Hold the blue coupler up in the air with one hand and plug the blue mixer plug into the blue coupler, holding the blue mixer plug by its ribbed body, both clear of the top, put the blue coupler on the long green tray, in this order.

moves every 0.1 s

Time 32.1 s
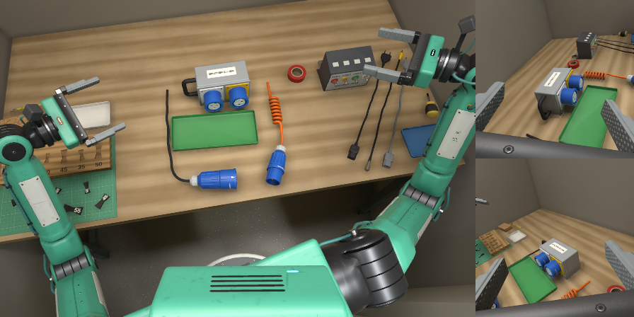C567 R577645376412519543544503590110e626718311 L430665356579520558548539421110e395728268

R499499498500500500480 L499499499500500500480
R496501497501498499500 L502501497500500501500
R492505496502495497500 L506503494499501502500
R488510494502492495500 L510506492498501503500
R484514493503489493500 L513508490498501504500
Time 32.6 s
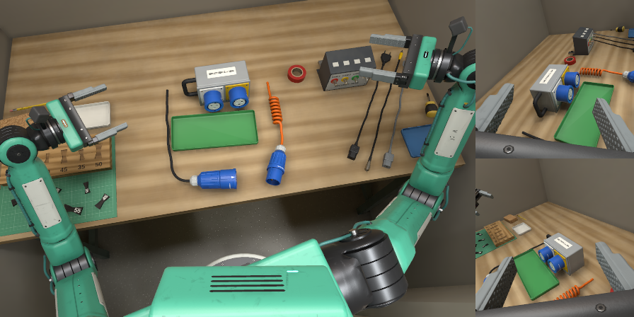C567 R573648375409523535536499593090e626718311 L433667354579524557546539420090e395728267

R481516491504486491500 L515510488498502506500
R480518490505485490500 L516510487497502506500
R480519490505485490500 L517511487497502506500
R480519490504485491500 L517512487497503506500
R480519490504485491500 L518512487497503507500
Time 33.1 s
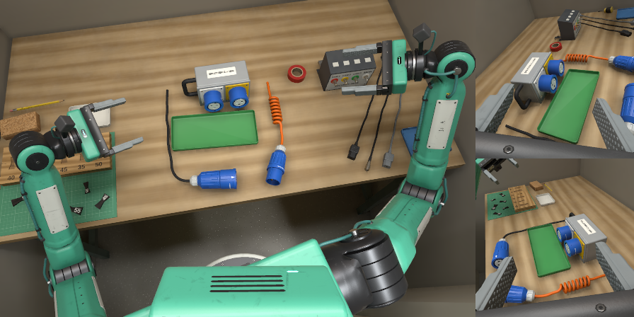C567 R563659371408536513509487599090e625716313 L442673348578535552538539417090e394729265

R480520490505485490500 L517512487496502507500
R481520490505484490500e503491506 L517512487496502506500
R482520491504484490500e511485503 L517512487497502506500
R482521491504485490500e511483504 L517513488497502506500
R483521490505485490500e509483505 L517514488497503506500
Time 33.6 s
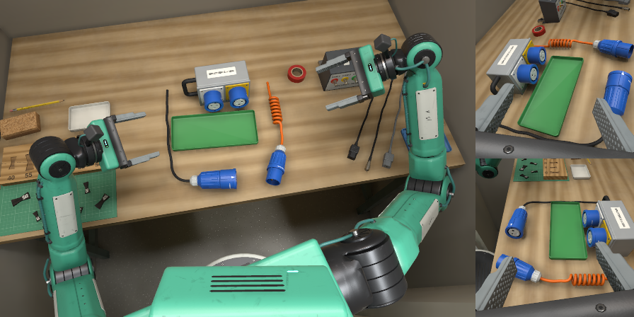C567 R553670367416553491477481596090e628710315 L452681342574547547531538413090e394730264

R483520490505485490500e510481506 L516514489497503506500
R483521491505485490500e507482508 L516514488497502506500
R484522491505485491500e503484510 L516514488497502507500
R485521491505485491500e501483511 L516514489497502507500
R485521491505485490500e501481513 L516515490497502506500
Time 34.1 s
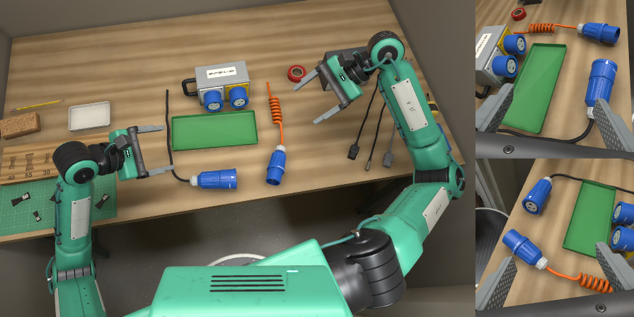C567 R545682363431568474448479583090e632701319 L461689336570558541523537410090e394730264

R486522492505485490500e497483515 L515516490497502506500
R486523492504485490500e495487515 L515517490497502506500
R487523492504485490500e492489516 L514516491497502506500
R488523492505485491500e489492516 L514517491496502506500
R489523492505485491500e488494515 L514518492497503506500
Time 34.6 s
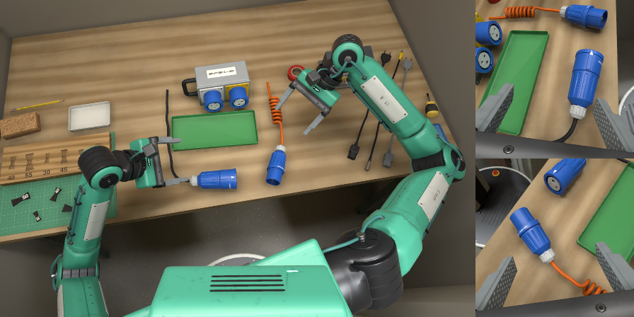C567 R538695359454581464424485564090e629694327 L469698332564568535516533407090e396731265

R490524492505485490500e488494515 L513519493497503507500
R491524492505485490500e488494515 L512520493497502507500
R493524493505485490500e487495515 L511520495497502506500
R494525493505485491500e486495514 L510520496497502506500
R495524494504486491500e489494512 L508520497497502506500
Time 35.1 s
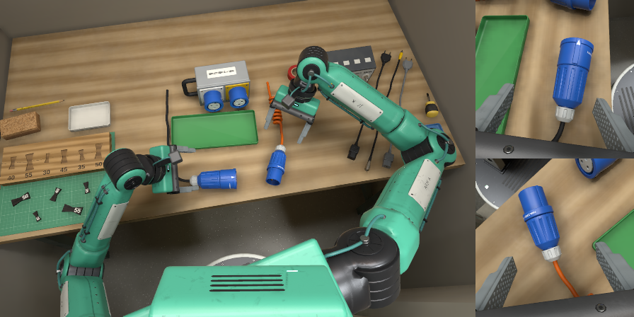C567 R535709356479590461408496539090e623691334 L475709330557577529508529405090e398732266

R497521494504487492500e491492511 L507518498497502505500
R499517495503489494500e494493508 L505515498498501504500
R500513497503492495500e495495506 L503511499499501503500
R500508498502496497500e496497504 L501506499499501502500
hold
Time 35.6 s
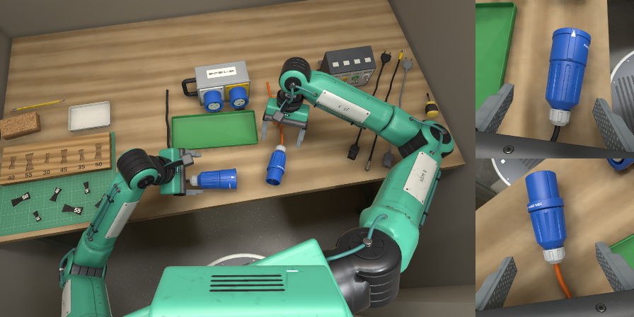C567 R534717355494593463403503525090e620687338 L477716330553581525504527404090e400732266

hold
R500498498500500500500 L500499499
hold
hold
L499499498
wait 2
R499500498500500500496 L501500498500500500496
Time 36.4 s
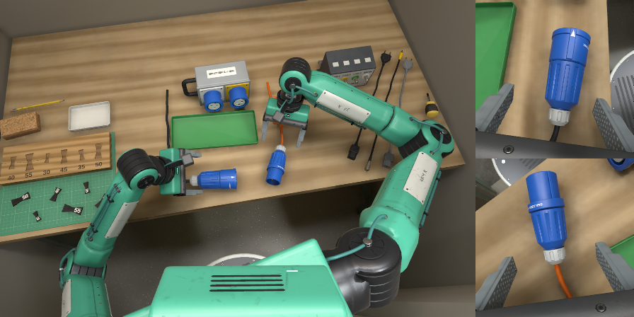C567 R534716355494593463403503525090e620687338 L477716330553581525504527404090e400732266

R499505491e503497499 L505506495
R499512483e506494497 L509515492
R499520480e507498495 L513522495
R498526482500499500479 L516526500500500501484
R498527485 L515524505
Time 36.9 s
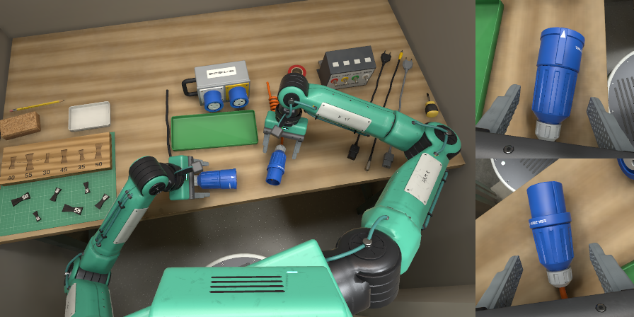C567 R534723348494593463403504525076e623687336 L482723328552582525504527404076e402736262

R498523489500500500492 L512521505500500500494
R499517491 L509515503
R499511494 L506509501
R499505497 L503504501
hold
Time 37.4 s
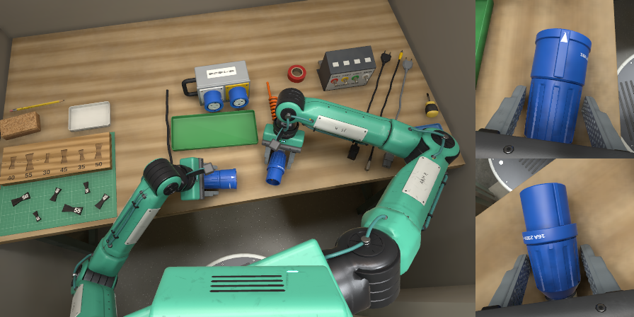C567 R533733344494593463403504525058e624690334 L487731330552582524504526404064e405739261

hold
R500499499500500500460 L500500499501500500460
R500499499500500500460 L500500499501500500460
R500499499500500500460 L500500499500500500460
R499499499500500500490 L500500499500500500490
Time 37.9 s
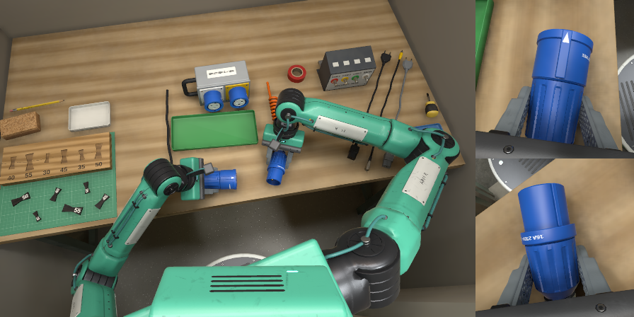C567 R533733344494593463403503525046e624690334 L487731330552582525504526404052e406739261

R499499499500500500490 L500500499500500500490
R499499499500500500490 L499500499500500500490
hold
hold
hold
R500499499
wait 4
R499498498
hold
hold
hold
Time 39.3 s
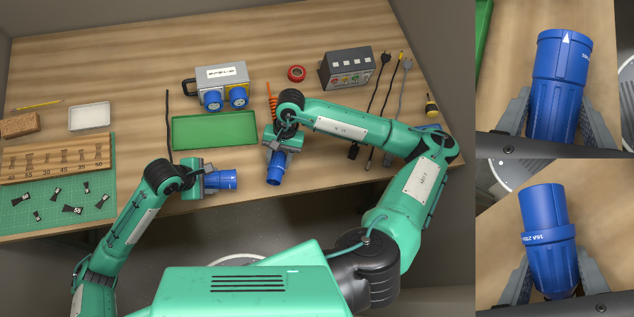C567 R533733344494593463403504525045e624690334 L487731330552582525504527404052e406739261

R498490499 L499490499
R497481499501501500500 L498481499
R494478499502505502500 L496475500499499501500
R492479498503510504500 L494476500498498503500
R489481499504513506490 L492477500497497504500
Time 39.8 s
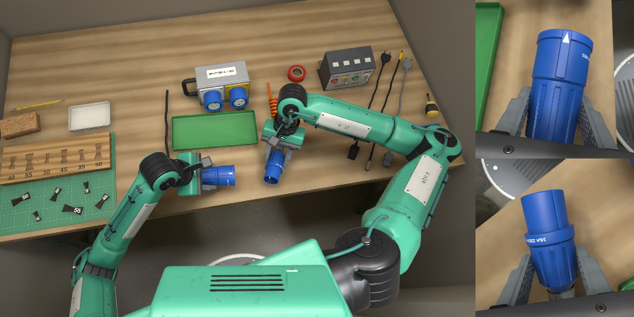C567 R531726344489593466405500532048e624688334 L486723331550583524505525403052e406736267

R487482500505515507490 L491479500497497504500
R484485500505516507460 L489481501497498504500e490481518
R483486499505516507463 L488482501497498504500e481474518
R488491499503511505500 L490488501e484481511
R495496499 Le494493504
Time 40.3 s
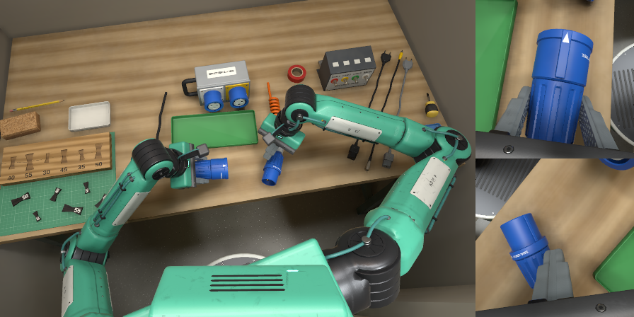C567 R524718344471593479417486555000e628685332 L481714332543588521507520402052e401726275

hold
R500499499500500500540
R504500501499496498540
R510501504496489495540
R514502506494485493540
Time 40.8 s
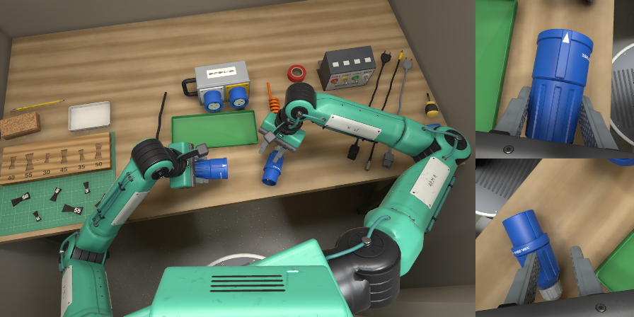C567 R526719345475593475414490549044e627686333 L481714332543588521507520402052e401726275

R515504507494484492532
R512508504495486493500
R509514499497490494492
R504519494499494496500
R500524490500498498490
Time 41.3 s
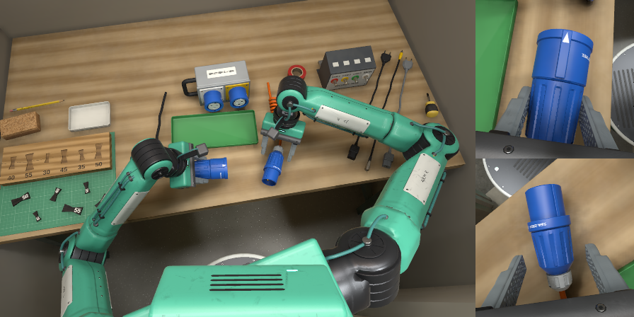C567 R531725346492593464405503530068e622688336 L481715332543588521507520402052e401726275

R498523490
R499517492500500500500
R499510494
hold
hold
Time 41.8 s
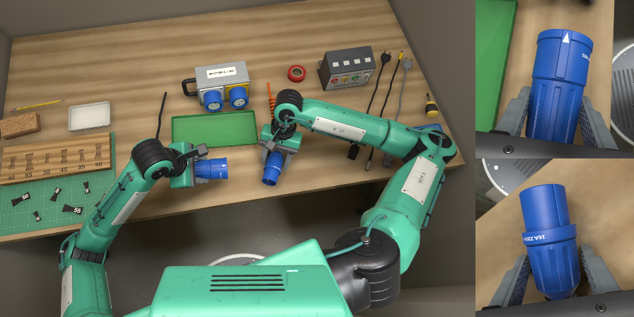C567 R531733343492593463405504530058e623691334 L481715332543588521507520402052e401726275

R499499499500500500460
R500499499500500500460
R500499499500500500460
R500499499500500500490
R499499499500500500490
R499499499500500500490
hold
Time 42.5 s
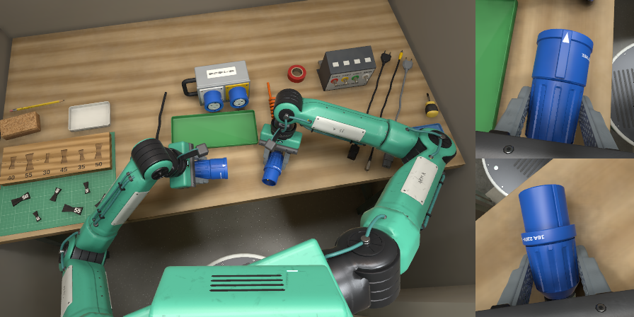C567 R531733343492593463405504530046e623691335 L481715332543588521507520402052e401726275

hold
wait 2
R499489499 L494496501499499501500e490490504
R497481499501501500500 L489493503498498502500e482480507
R495479500503505502500 L487491504498498502500e485481508
R492481500504510505500 L488492503498499502500e492488506
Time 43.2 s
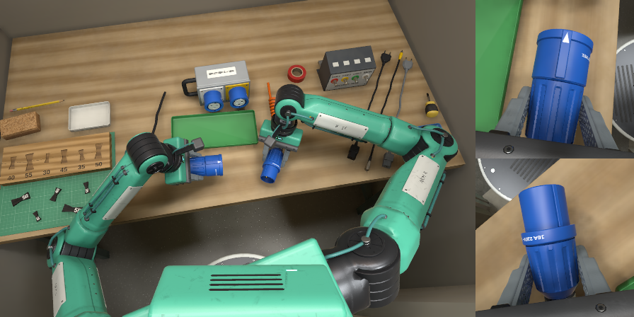C567 R530728344490593465405502533046e623689335 L477713333541589520509518402052e396720278

R491482500504514507500 L489493503498499502500e492488505
R488483501505515507500 L489492504498498503500e490485506
R486484502506515507500 L488492504498498503500e488483506
R484486502506515507500 L488492504498499502500e488483505
R483487501506516508500 L488493504499499502500e488483504
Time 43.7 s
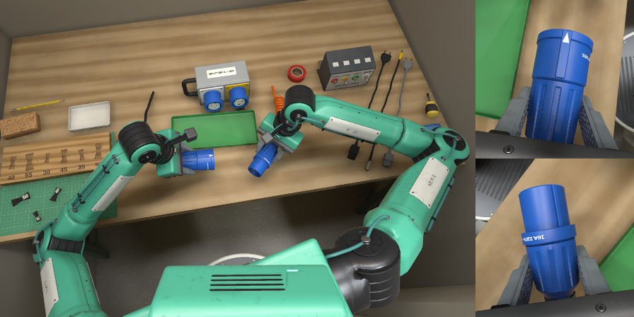C567 R523720345471593479418487556046e627686333 L471709336536592517510514402052e390713280

R483488501506516508500 L489493503499498502500e489484504
R482489502506516507500 L489493503498498502500e489484503
R481490502506515507500 L490493503498499502500e490484503
R481491502506515507500 L491494503499499502500e491484503
R482493502506516507500 L491494502499498502500e490484502
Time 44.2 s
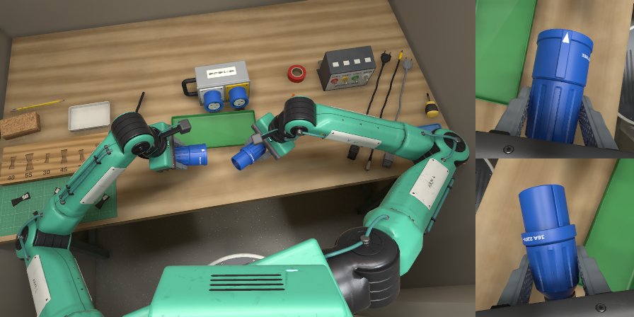C567 R514715346455589499440471574046e627687332 L466707338532593515512512401052e385704282

R481494502506516507500 L491494502499498502500e491484502
R481494502506515507500 L491494502498499502500e492486502
R481494502506515507500 L491494502e495489502
R481495502506515507500 L492495502499499501500e496492501
R481495501506515507500 L493495502499499502500e496491502
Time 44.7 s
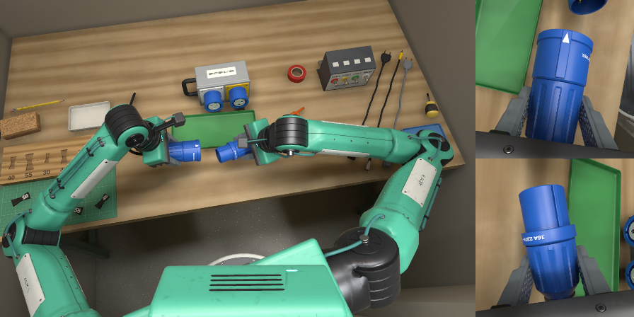C567 R503713348447581524471455584046e622693334 L461704340529595513515509401052e381698283

R482496501506515507500 L493495502499499502500e495488502
R484496501505514507500 L494495501499499501500e494487501
R486496501505512506500 L495495500e494488500
R489497501504510504500 L496497500500499501500e496492500
R492498500503507503500 L496497500e499495501
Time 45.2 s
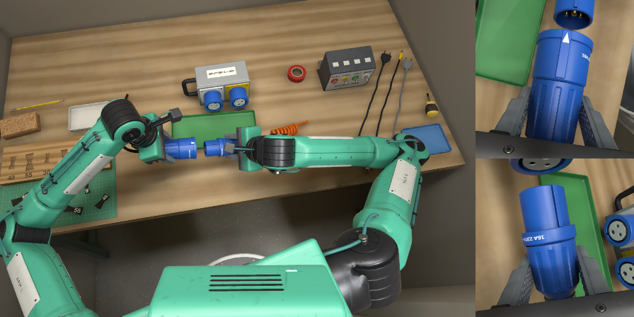C567 R496711350446572543495447584046e613702336 L459703341526596512516508402052e378692283

R496498499502504501500 Le500498501
L499498499500500500500
hold
hold
R493500498 L501500497500500501500
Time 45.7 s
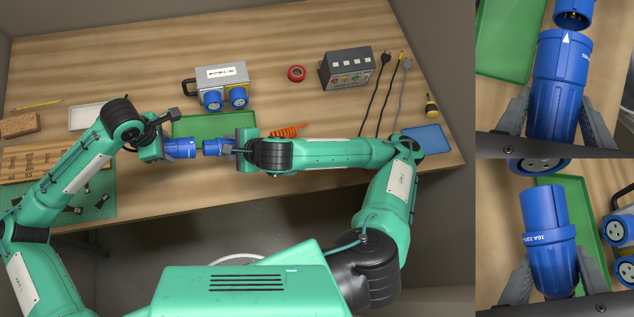C567 R495711350447572545497446584046e610704337 L458703341526596512516508402052e378691283

R486500497 L501502495500500502500
R486500497 L500502496500500502500
R491499497 L499501497
R494499497 L500501498
R494499497
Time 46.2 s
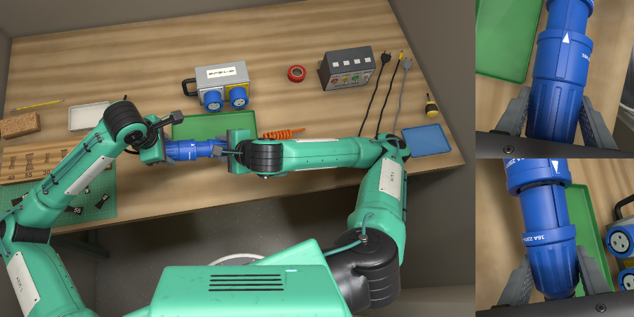C567 R489712349446572545497446584046e603706339 L459704340524596511516508402052e378692283

R493500497 L500501499
R493500498
R495499498 L502500499
R498499498
hold
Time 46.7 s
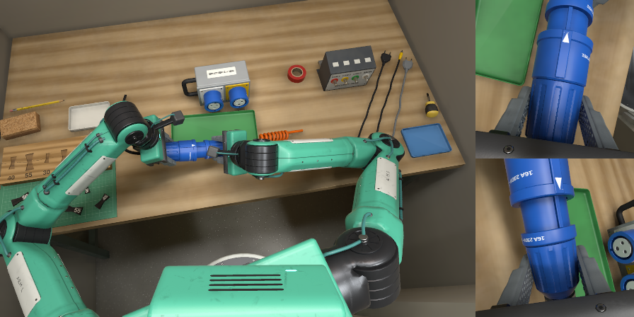C567 R487712348446572545497446584046e600708340 L459705340524596511516508402052e378692283

R500499499
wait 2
R498498499 L501499499
R495497498 L502499499
R492497497 L503499499
R489496497 L505499499
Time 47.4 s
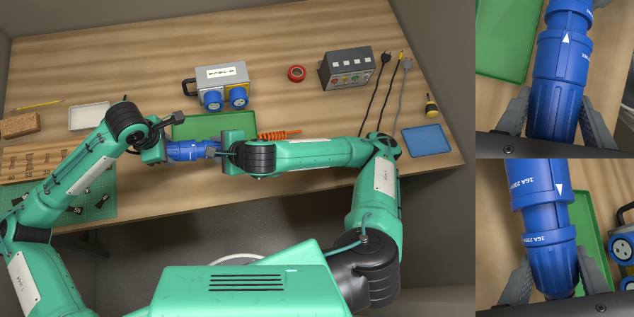C567 R486712348447572545497446584046e598708341 L459705340524596512516508402052e379692284

R487496496 L507500499
R487496496 L508500500
R485495495 L511501500
R483494494 L513502500
R481493494 L515503500
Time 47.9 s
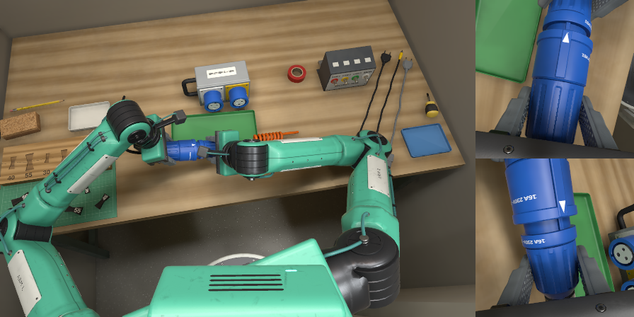C567 R483711348449573546498446584046e592709343 L459705341521597511517508402052e379691285

R481493494 L516503500
R483493494 L516503500
R484493494
R485493494
hold
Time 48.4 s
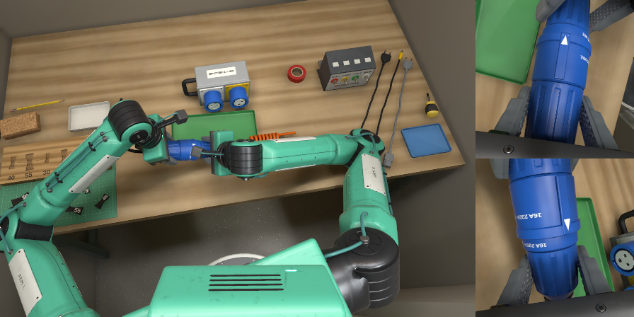C567 R480711348450574546498446584046e588709344 L459704341521597512517508402052e380691285

hold
L515505500
L514505500
R491494495 L511503499
R495495495 L507502498
R498496496501497503500 L504501498
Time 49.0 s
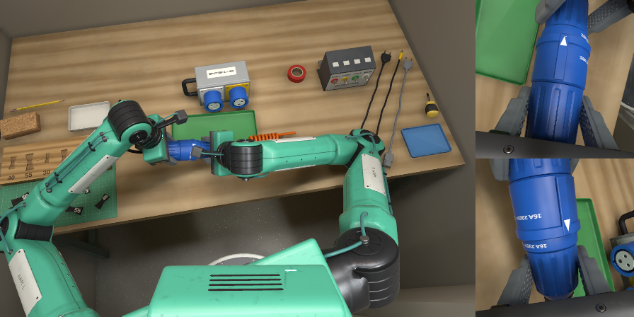C567 R480711347449573545498446584046e589709344 L460704341522597512517508402052e379691285

R500497498 L500500498
R501498499 L498499498
R502499499 L497499498
R503499499
L497498498
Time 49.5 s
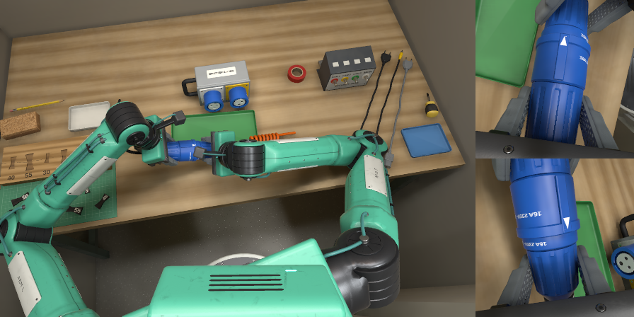C567 R480711347447572544497446584046e591709343 L460705340524596512516508402052e379692284

hold
hold
R507498508500500497500 L504500507498500498500
R512498516498500494500 L511502516497500495500
R518499525497500492500 L517505526496500492500
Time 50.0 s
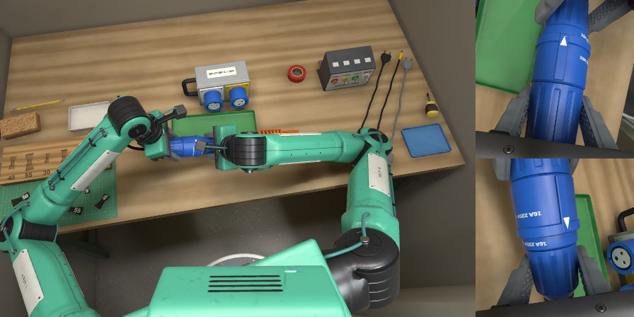C567 R483711352451576542494449586046e593707344 L463706345529595510517505402052e381693285

R521502530496500490500 L521508531495500490500
R523506533496500489500 L523513534495500489500
R523511534496500488500 L523518534495500488500
R521517532496500488500 L521524532495500487500
R518522528496500488500 L518529528495500488500
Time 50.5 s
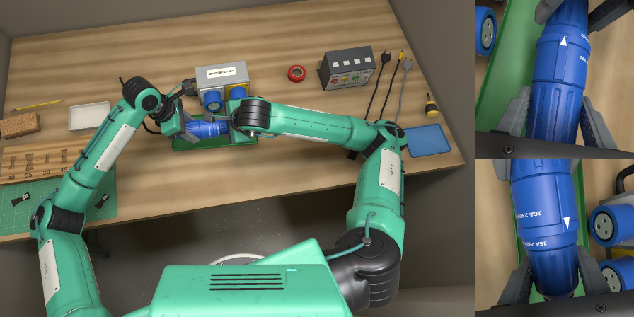C567 R494716368466587534484459590046e599699345 L473714361546589502517493402052e393700292

R512525521497501491500 L513530521496501491500
R507525515499501495500 L509528514498501495500
R504522508 L505523508499500498500
R502517504501500499500 L503517503500500499500
R500511502 L501510501
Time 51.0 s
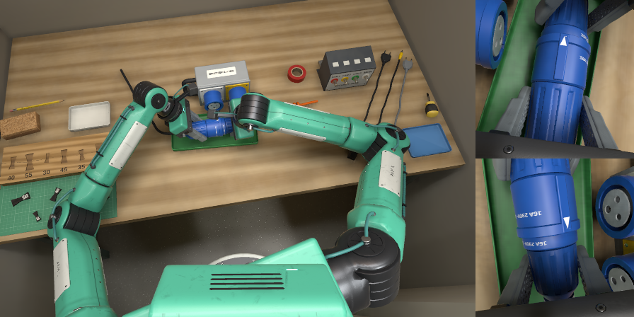C567 R498729375473591531481464591046e601701344 L477729369554584498516488402052e400706293

R499506500 L500506500
R499502499
R499500499
hold
hold
hold
R500499499
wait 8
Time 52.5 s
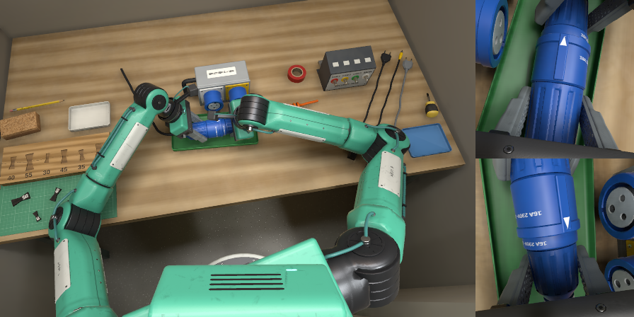C567 R498730376473591531481464591046e601701343 L477730369554584498516488402052e401707292

R500499499500500500513 L500499498500500500512
hold
hold
hold
R500499498 L498497500
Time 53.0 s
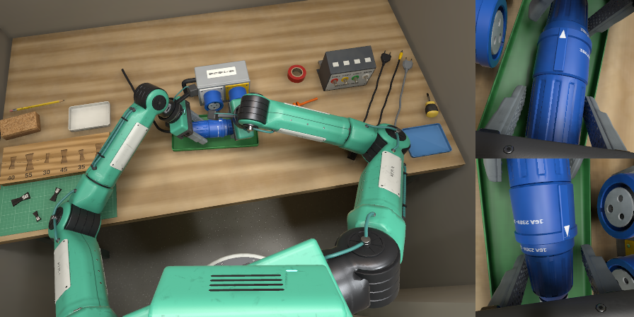C567 R498730376473591531481464591059e602701343 L477730369554584498516488402064e401707292

R502491495501500499500 L494490500
R505480492 L487480499
R508466488 L480469498
R511458485500500500531 L476461499500500499526
R512453484 L473456500
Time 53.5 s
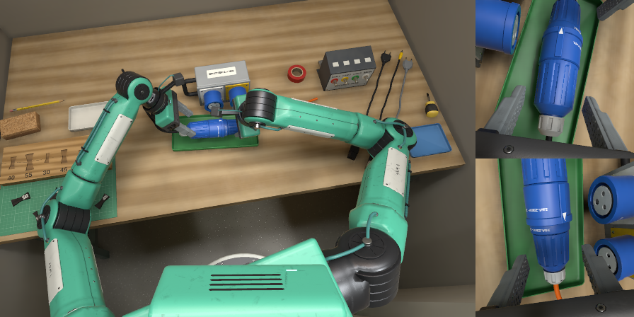C567 R502715370474591532481463591071e603696345 L468716370555584498516488402076e396702293

R513454485500500500540 L473458499500500500540
R510461487500500500528 L477464499500501500523
R507471490 L484474499
R504485494 L492487499
hold
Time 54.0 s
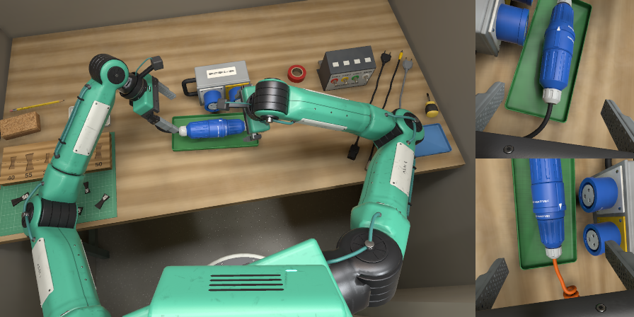C567 R507701366474591532481463591110e605689347 L459703370554584498515487402110e392694294

hold
L500499499
hold
hold
hold
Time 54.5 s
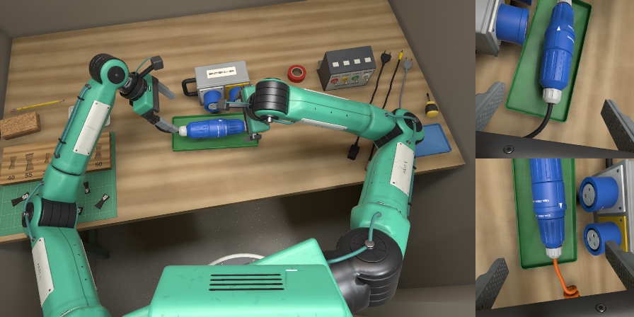C567 R507701366474591532481463591110e605689347 L459703370554584498515487402110e392694294

hold
hold
hold
hold
hold
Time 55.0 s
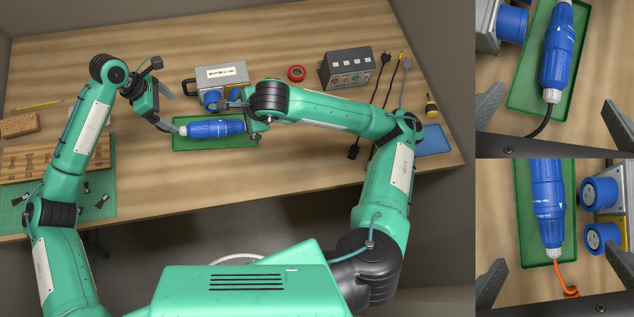C567 R507701366474591532481463591110e605689347 L459703370554584498515487402110e392694294

done
